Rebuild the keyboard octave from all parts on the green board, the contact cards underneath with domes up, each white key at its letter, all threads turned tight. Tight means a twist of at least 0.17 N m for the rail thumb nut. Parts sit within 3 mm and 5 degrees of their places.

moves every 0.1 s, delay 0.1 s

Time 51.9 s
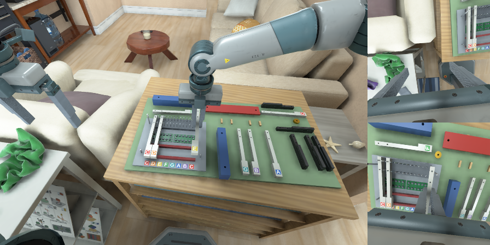C550 R507625348501600500600499491011e587528328 L406593324500600500600500491128e338542276

R427507509e429512513
R437512507
R452515506
R469514504
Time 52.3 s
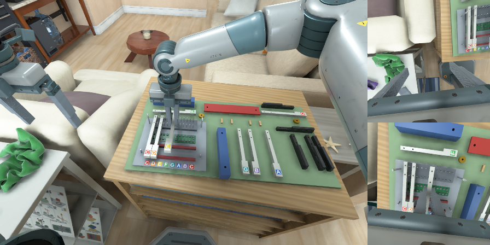C550 R486627351501600500600499491011e566531333 L406593324500600500600500491128e338542276

R484511502
R493507500
R498504500
R500503499
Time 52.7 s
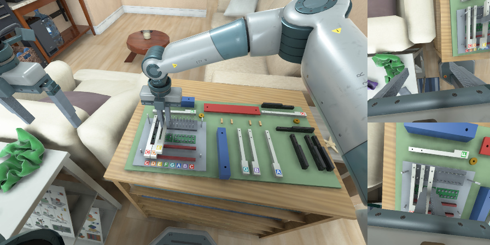C550 R479631352500600500600500491011e558535334 L406593324500600500600500491128e338542276

R501503499
R501503499
R501503499
R501502499
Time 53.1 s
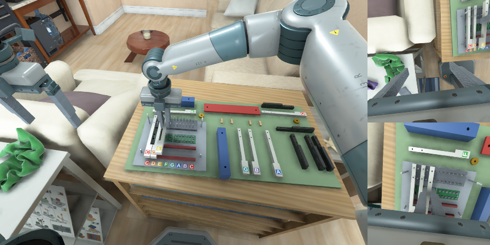C550 R479632352500600500600500491011e557535334 L406593324500600500600500491128e338542276

R501502499
hold
R501501499
hold
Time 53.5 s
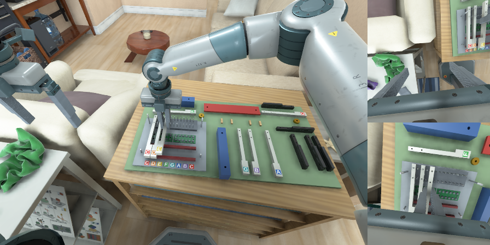C550 R479633352500600500600500491011e557536334 L406593324500600500600500491128e338542276

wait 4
R501499498
hold
hold
hold
R502499499
R502499499500499500500
R502502499
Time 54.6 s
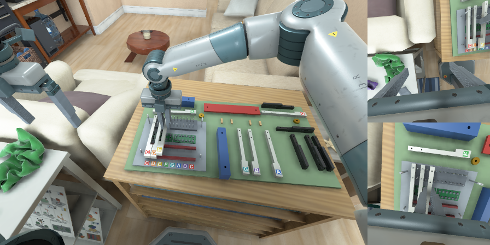C550 R480633352500600500600500491011e558536334 L406593324500600500600500491128e338542276

R502505499
R502508499
R501509499
R501510499
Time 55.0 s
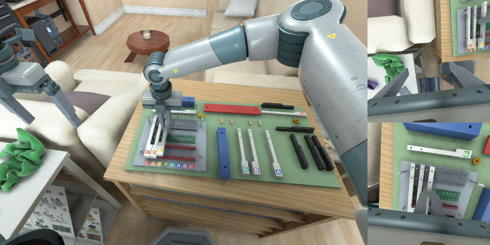C550 R480635352500600500600500492011e558537334 L406593324500600500600500491128e338542276

R501511499
R501511499500501500500
R501511499
R501508499
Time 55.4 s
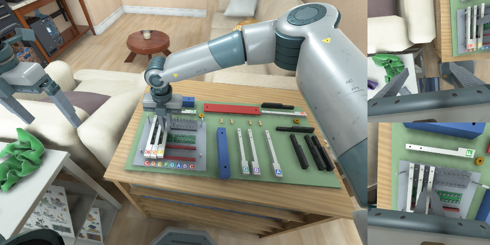C550 R480638352500600500600500491011e557539334 L406593324500600500600500491128e338542276

hold
hold
hold
hold
R501500499500500500504
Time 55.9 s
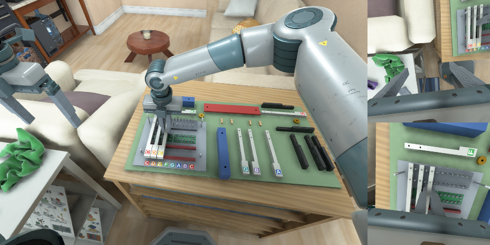C550 R480640352500600500600500491011e557541335 L406593324500600500600500491128e338542276

hold
R501495499
R500486499
R500478499500503500500
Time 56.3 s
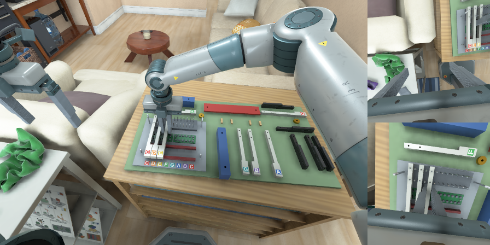C550 R480640352500600500600500491015e557541335 L406593324500600500600500491128e338542276

R501473500500508500500
R501476503500520500500
R501483506500534500500
R501491510500548500500e494489498
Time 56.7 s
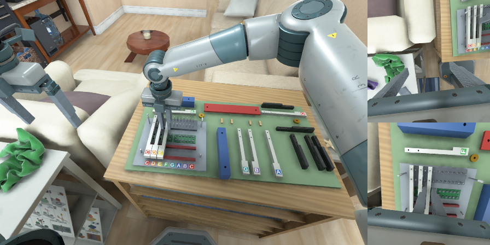C550 R480633352500600500598500480015e558537334 L406593324500600500600500491128e338542276

R501496512500560500500
R501498515501567500500
R501498515501571500500
R501499516501573500500
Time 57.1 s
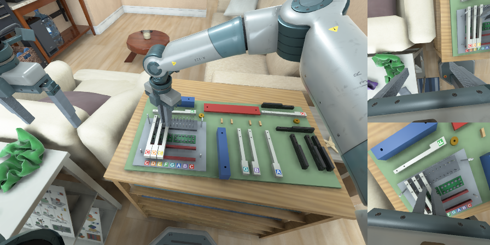C550 R480631356501600500569500428015e556533334 L406593324500600500600500491128e338542276

R501499515501573501500e490492498
R501499516501574501500
R501499516501574501500
R501499515500574500500
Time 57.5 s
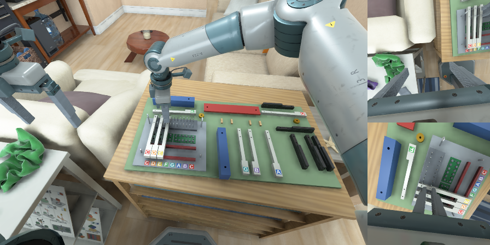C550 R480631361500600500499500400015e553531333 L406593324500600500600500491128e338542276

R501499515500573500500
R501499515500573500500e485493497
R501498516501574500500e484490496
R501498516501574500500
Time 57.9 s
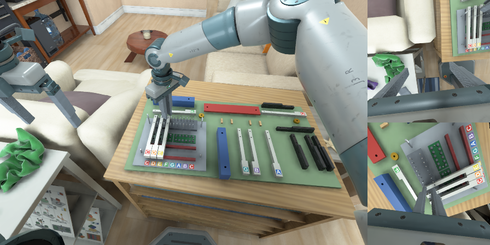C550 R480632366500600499430500429015e550529332 L406593324500600500600500491128e338542276

R501498516501574500500e485497498
R501499516501574500500e491503499
R501499516501573500500e493508501
R501499515501573500500e495511502
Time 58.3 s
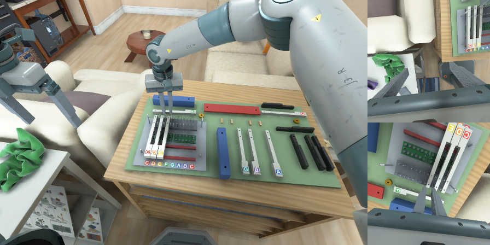C550 R480631371500600500400500499015e546526331 L406593324500600500600500491128e338542276

R501499515501573500500e495512502
R501499515501574500500e495513502
R501499515500574500500e492511501
R501500515500572500500e493515502
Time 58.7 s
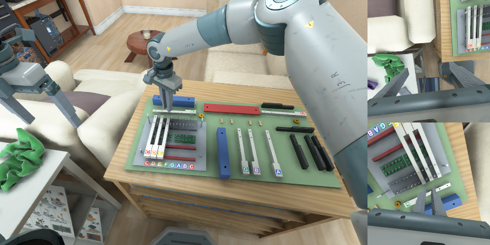C550 R480631376500600500428500569015e545529332 L406593324500600500600500491128e338542276

R501502514500567500500e491513501
R501505511501557500500e492512501
R501508508501543500500e491511501
R501508505501528500500e492510501
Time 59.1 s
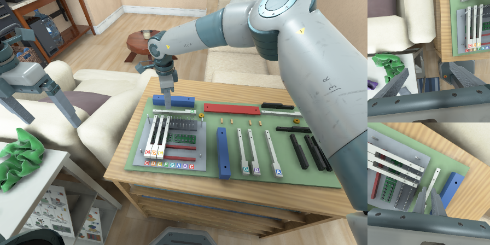C550 R480632381500600500488500599015e543532332 L406593324500600500600500491128e338542276

R501506502500515500500e495508500
R501503501
hold
hold
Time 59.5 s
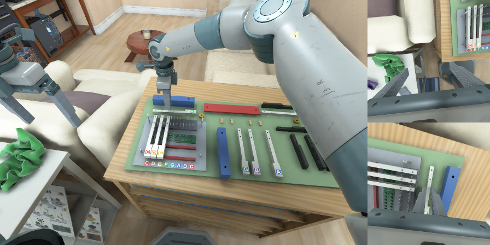C550 R480634382500600500506500600015e542534332 L406593324500600500600500491128e338542276

hold
R501510498501501501505
R501520498
R501523498
R501519499
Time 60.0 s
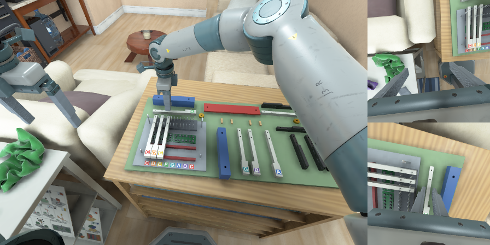C550 R480637382500600500507500600020e542535333 L406593324500600500600500491128e338542276

R501512499
R501507499
hold
hold
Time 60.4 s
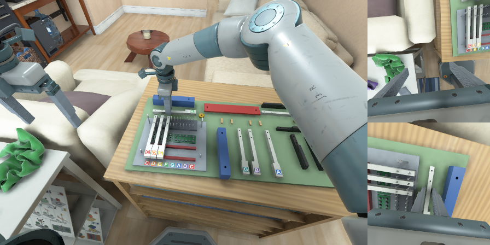C550 R480642382500600501507500600020e541538333 L406593324500600500600500491128e338542276

hold
hold
R501499499500500500479
hold
hold
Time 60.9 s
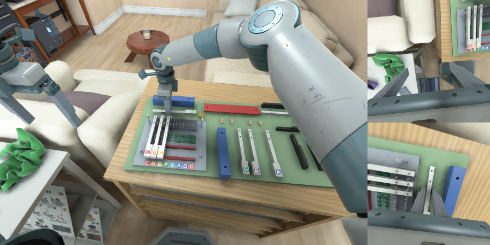C550 R480643382500600501507499600018e541539333 L406593324500600500600500491128e338542276

hold
R501495498500499500500
R501486498500498500500
R501471497500492500500
R501454494500482500500
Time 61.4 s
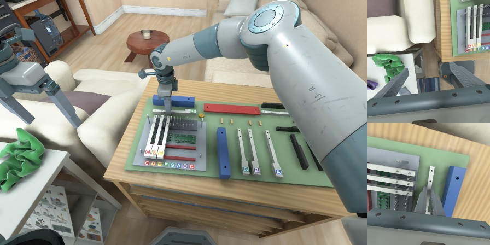C550 R480642382500600500506500600011e541538333 L406593324500600500600500491128e338542276

R502446491500466500500
R502448487500450500500
R503461484500437500500
R503476482500430499500
